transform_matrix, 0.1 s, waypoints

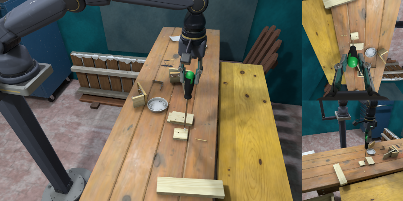R 698 49 262, 0 0 -100, -100 4 0, 30. Camera 732 -516 668, -21 72 -66, 97 24 -5
matrix: -0.040 -0.999 0.002 0.698 -0.999 0.040 -0.002 0.049 0.002 -0.002 -1.000 0.262; gripper: 0.030

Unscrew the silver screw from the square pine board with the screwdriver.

matrix: -0.040 -0.999 0.002 0.698 -0.999 0.040 -0.001 0.048 0.001 -0.002 -1.000 0.261; gripper: 0.000
